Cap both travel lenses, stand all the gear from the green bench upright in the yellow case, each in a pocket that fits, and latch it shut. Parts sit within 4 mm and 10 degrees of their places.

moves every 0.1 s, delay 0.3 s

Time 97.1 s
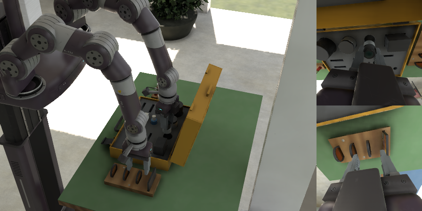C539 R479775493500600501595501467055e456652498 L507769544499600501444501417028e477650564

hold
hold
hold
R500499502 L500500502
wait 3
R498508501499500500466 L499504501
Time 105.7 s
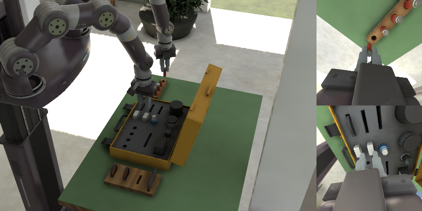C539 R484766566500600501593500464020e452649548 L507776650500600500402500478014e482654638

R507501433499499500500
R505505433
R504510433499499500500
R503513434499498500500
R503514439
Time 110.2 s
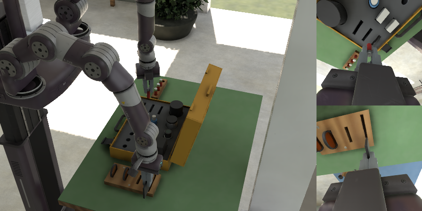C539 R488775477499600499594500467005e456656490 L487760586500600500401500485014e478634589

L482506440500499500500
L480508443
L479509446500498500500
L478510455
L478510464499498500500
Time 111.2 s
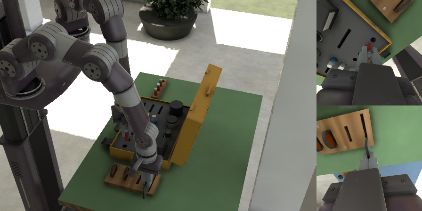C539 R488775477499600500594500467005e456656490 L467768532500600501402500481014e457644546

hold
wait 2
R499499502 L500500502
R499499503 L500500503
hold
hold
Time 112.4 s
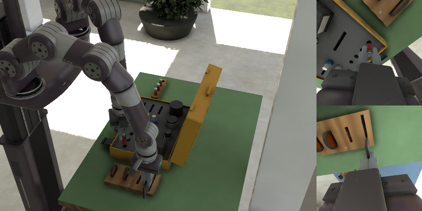C539 R488775478499600500594500467005e456656490 L465770530500600500402500480014e455645544

L500515501
L499518501
L499514502
L499506502
L499501501
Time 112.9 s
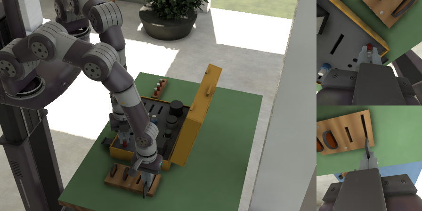C539 R488775478499600500594500467005e456656490 L465776530500600500402500480014e456651543

hold
hold
L499499501500500500515
hold
hold
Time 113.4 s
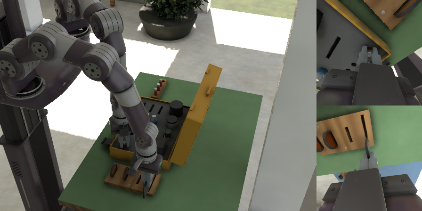C539 R488775478499600500594500467005e456656490 L465780530500600500402500480014e457655542

hold
L500498501
L500490501
R499497503 L499483503
R498494510 L498482510
R496490520500499500500 L499485519
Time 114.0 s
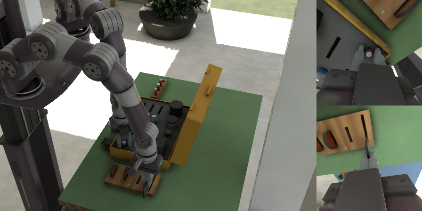C539 R488775478499600500594500467005e456656490 L465780530500600500402500480029e457655542

R494485532 L502486532500499500500
R493481541 L506486543
R493477548 L512487552
R493476553501499500500 L519487557500501500500
R494482555 L525489559
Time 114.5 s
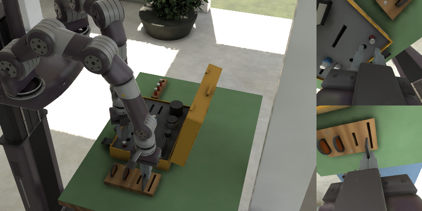C539 R487771485500600499595500468005e456651495 L465772538500600500402500480029e459646547

R496491556 L529492558501501500500
R499501556 L530496557
R502508555 L531499557
R504512548501501500500 L528503557
R504513539 L523507558
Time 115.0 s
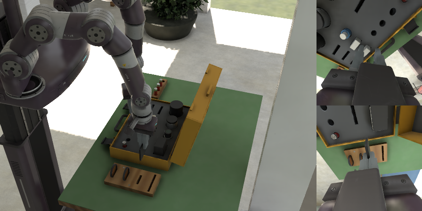C539 R484762513500600499595500469005e455641514 L476766567500600499402499481029e474639569

R504512528 L519510559501499499500
R503509519 L516511557
R501505510 L512512550
L509512541
L507511530
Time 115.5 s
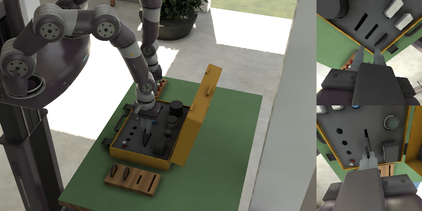C539 R486768536499600499595500468005e456648530 L491769599499600499402499481029e485642599

L506508521
L505504512
hold
hold
hold
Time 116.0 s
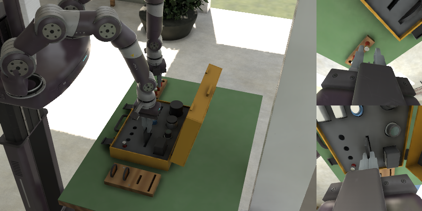C539 R487769539500600500595500468005e457649531 L495775619500600500402500480029e487649618

hold
hold
R499499499 L499499499
R499499498 L499498498
hold
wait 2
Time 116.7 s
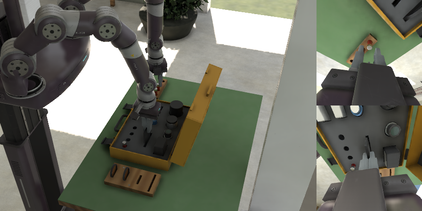C539 R487769539500600500595500468005e457649531 L496776620500600500402500480029e487649618

R498504499500501500500 L498508499
R498509499 L498516500
R499511499 L498517500
R499511499 L499513499
R499515499 L499507499501500500500
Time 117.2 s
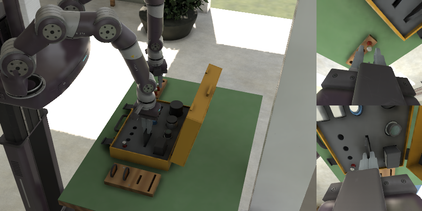C539 R487770538499600500594500467005e457650531 L496777620500600500402500480029e487650618

R498519499
R499515500
R499507500
hold
hold
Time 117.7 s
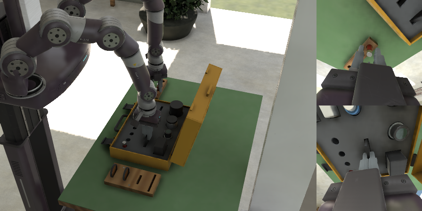C539 R487779538499600499594501467005e459657532 L496783620499600500402499480029e486657618

hold
R498499499500500500516 L498499499500500500481
hold
hold
hold
R499495499 L499494500500500500495
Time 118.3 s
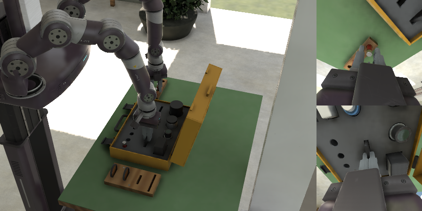C539 R487780538499600499594500467013e459659532 L496783620499600500402500480014e485657618

R499486499 L499484500
R498481498 L496476495500499500500
R496482494500499500500 L490472486500498500500
R493484485 L484469473500496500500
R490487475 L481467460500495500500e484468467
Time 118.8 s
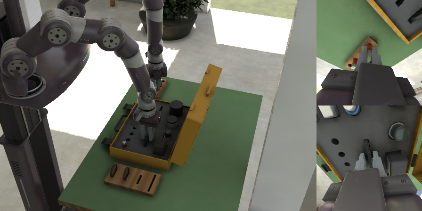C539 R487778538500600499594500467021e459657532 L496780620500600500402500480014e485654618

R485491463500501500500 L478470450500496500500e480472458
R481494454500503500500 L476476443500496501500e480478453
R477498450500503500500 L476484440500496501500e481486451
R474503451 L478491438500497501500e481493449
R475507455 L479498437500497500500e479500449
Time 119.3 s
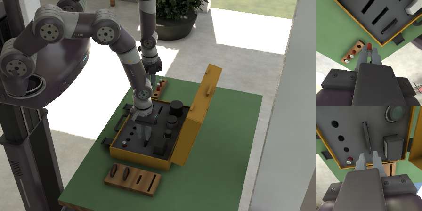C539 R483770528500600500595500467021e457648524 L488764604500600500403500474014e476638604

R479509462499498500500 L479504436500496500500
R483509470 L479509437499495500500
R488507478 L479513439499494500500
R493505487 L482515444499494500500
R497502495 L486514452499495500500
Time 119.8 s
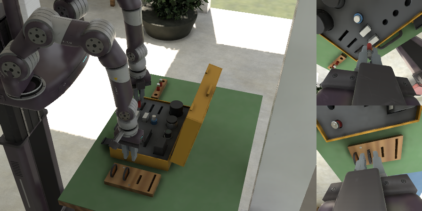C539 R471772503500600500594500466021e454647506 L477760571500600502406500467014e465635577

L489512462498496500500
L492510473498496500500
L495506484
L498503493
L499500499
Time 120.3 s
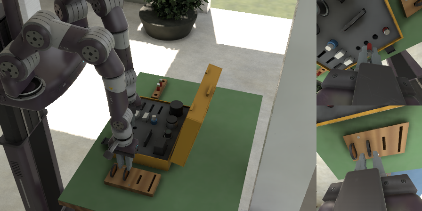C539 R467775497500600500594500467021e453649500 L469768543500600502409501458014e456643557

hold
hold
hold
hold
R499499502 L499500502
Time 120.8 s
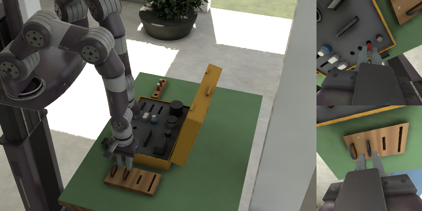C539 R468775497500600500594500467021e453649500 L468769539500600500410500456014e455646555

hold
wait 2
R500508501500499500500 L499504501
R500517501 L499509501
R499517501 L500510501499500500500
R499513501 L500510501
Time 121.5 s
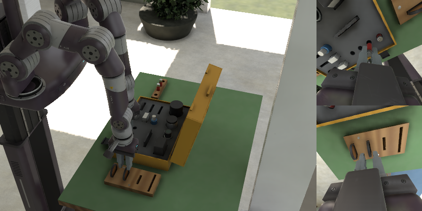C539 R468775497500600500594500467021e453649501 L468770539500600500410500456014e455646555

R499507501 L499515502
L498518501
L498513501
R499499501 L499506501
L500502501
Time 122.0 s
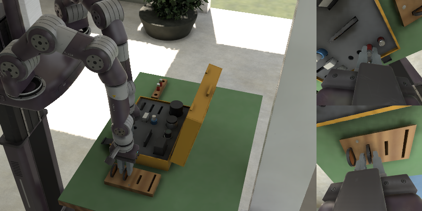C539 R468782497500600500595500467021e455656500 L468777539500600500410500456014e456652554

hold
hold
R499499501500500500479 L499499501500500500514
hold
hold
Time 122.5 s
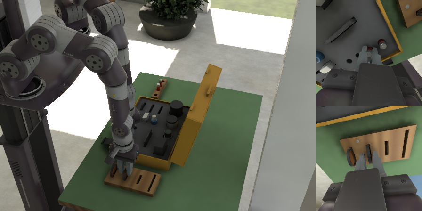C539 R468782497500600500595500467021e455656500 L468780539500600500410500456014e457655553

hold
R499498501 L499498501
R499490501 L499491501
R500481502 L500483502
R502477510500499500500 L502482507500501500500
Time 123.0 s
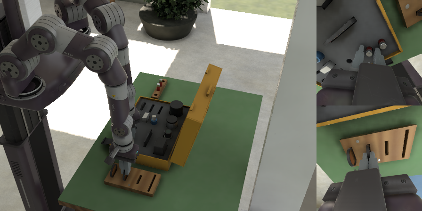C539 R467782497500600500595500467006e455656500 L468780539500600500410500456028e457655553

R505476521500497501500 L504485515500503500500
R510474533500497501500 L509487527500505500500
R514472543500497500500 L515488537500506500500
R516472552 L519488547501508500500
R517473557501499500500 L521487554501509500500
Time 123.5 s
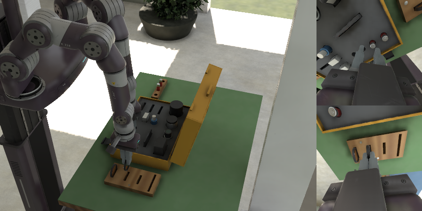C539 R469772503499600500595501470006e454648504 L469772543500600500409500459028e457649556

R516477559 L522489557500509500500
R515481560501502500500 L522491557500508500500
R515486561501503500500 L520494559501506500500
R514491561501503500500 L518497560
R513497562502503500500 L515501560501501500500
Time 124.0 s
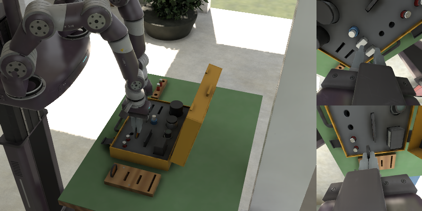C539 R478759528500600499596500472006e451637525 L480767567500600499404499472028e468641574

R512503563 L513504560
R512511561501501500500 L512506561
R510517557 L513508560
R507521548 L514511558
R505522537 L514512554
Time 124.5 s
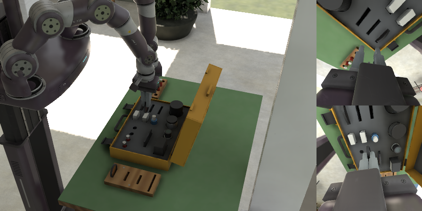C539 R487757565499600499595501467006e450641545 L490766602499600499403499478028e476641600

R503520526 L514511547502501499500
R502516516 L513510538502502499500
R500510507 L511509527
L508507519501501500500
L504504510
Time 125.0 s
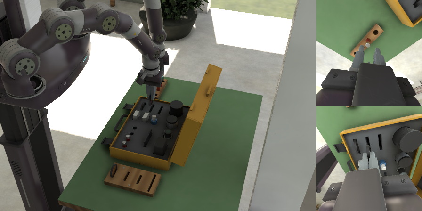C539 R491767586499600499594501467006e451659558 L498773630499600499402499479028e479648623

hold
hold
hold
hold
hold
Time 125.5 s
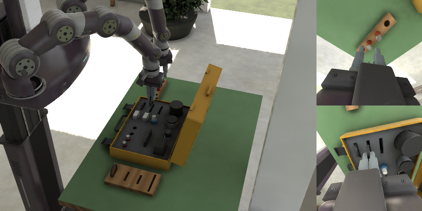C539 R491769587499600500594500467006e451662559 L502776637499600500402499480028e480653629

R499499498 L498499498
hold
R498499498
L499498499
hold
L499500499
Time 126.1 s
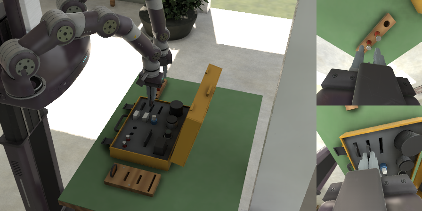C539 R491769587499600500594501467006e451662559 L502776637499600500402499480028e480653629

R499504499 L498508499500501499500
R498509499500500499500 L499515500
R498510499 L499516500
R499510500 L499513499
R499516499 L499507499
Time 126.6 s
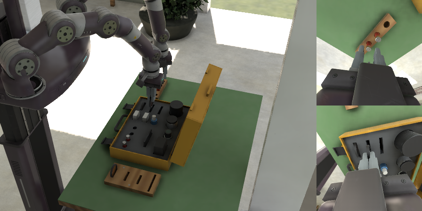C539 R491771587499600500594500467006e451663559 L501778637499600500402499481028e480654629

R498522499
R499516499
R499506499
R499501499
hold
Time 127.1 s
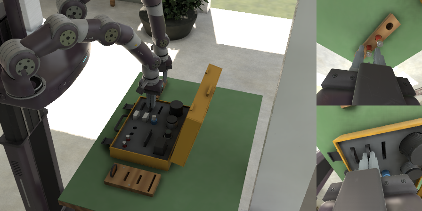C539 R490780587500600499594500467006e452670560 L502783637500600500402500481028e481659630

hold
R498499500500500500515 L499499500500500500482
hold
R499499499
hold
R499494499 L499493499
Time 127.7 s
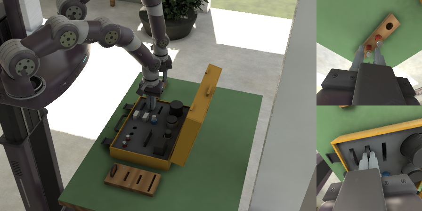C539 R491781587500600500594500467006e452672560 L502783637500600500402500481028e481659630

R499485499 L499484498500500500495
R497480496 L496474497500499500500
R492481490 L493467494500497500500
R487482479 L488466485500495500500
R483482468500501501500 L482468473500493501500
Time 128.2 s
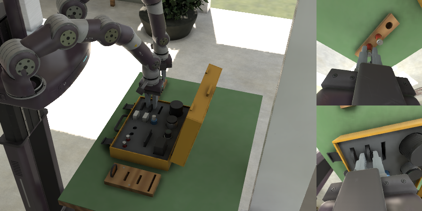C539 R491778587500600500594500467021e452670560 L502780637500600500402500481014e481657629

R480483457 L479472459500492501500
R479485447 L477478447500492501500
R480488442 L477483440499494500500
R482492439e502487483 L479487437499496500500e488487455
R483496439e505484465 L480492437499497501500
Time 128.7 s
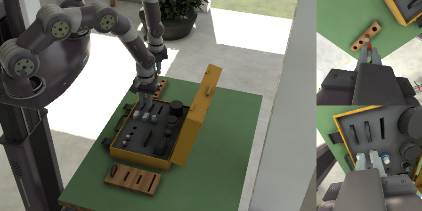C539 R484769574500600500594500466021e451653553 L495763626500600501404500471014e476639621

R483500438e504490461 L480496435499498501500
R482504438 L481501435499498500500
R480507440 L481505435499498500500
R477510442499501500500 L481510436499498500500
R474512445 L481515438499498500500
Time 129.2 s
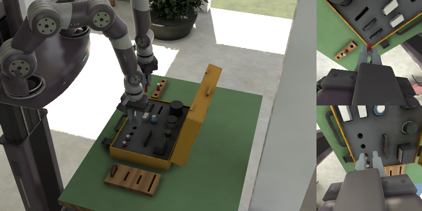C539 R474765541499600501594501466021e452642534 L484758593500600501407500463014e470632595

R474512451499500500500 L482517443499497500500
R476512459499499500500 L484517451499497500500
R481510468 L488515462499497500500
R487508478499499500500 L491512472
R492505487499499500500 L494508483499498500500
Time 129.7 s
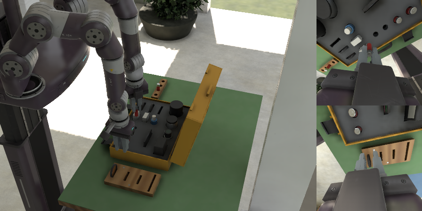C539 R462770512500600500594501466021e453644512 L475764561500600501409500459014e462639569

R497501495 L497503494
L499500500499500500500
L499500501
hold
hold
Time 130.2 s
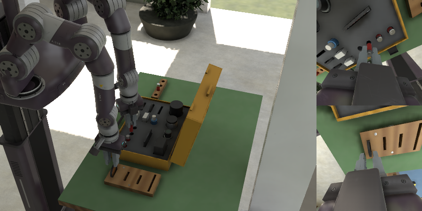C539 R455775501500600500595500467021e447648503 L471769547500600501410500456014e459645560

hold
R499500501 L499499501
R499500502 L499499502
hold
hold
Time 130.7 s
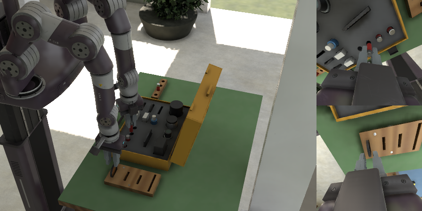C539 R456775501500600500594500467021e446648503 L471769547500600500410500456014e459645560

L500499501
hold
R499501501 L499500501
R499508501 L499505501
R499515501 L499509501
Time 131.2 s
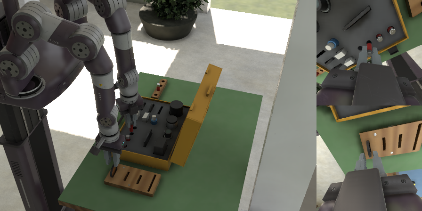C539 R456775501499600500594500467021e446648503 L471769548500600500410500456014e459645560

R500516500 L499510501
R499514500 L499510501499500500500
R499507501 L499515501
L499519501
R499499501 L499514501
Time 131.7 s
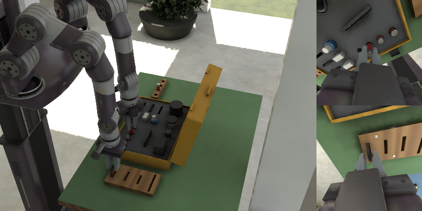C539 R456781501499600500594501467021e446654503 L471773548500600500410500456014e460648559

L499506501
hold
hold
R499499501500500500479 L499499500500500500514
hold
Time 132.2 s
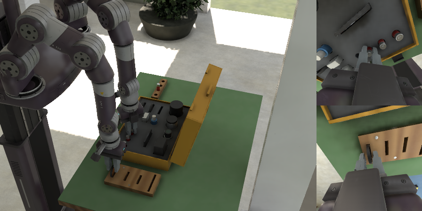C539 R456782501499600500594500467021e446656503 L471780548500600500410499456014e461655558

hold
hold
R500498500 L499498501
R499490500 L499490501
R500482502 L499482503
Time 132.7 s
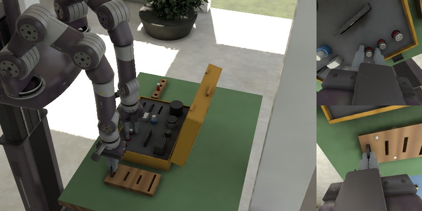C539 R456782501499600500594501467006e446656503 L471780548499600500410499456028e461655558

R504478510 L501482510500498499500
R509477520500499500500 L504486519500497500500
R515474532 L509488532500495500500
R519472542 L513489545500492500500e513488533
R522471550500501501500 L517489555501490500500e513490544
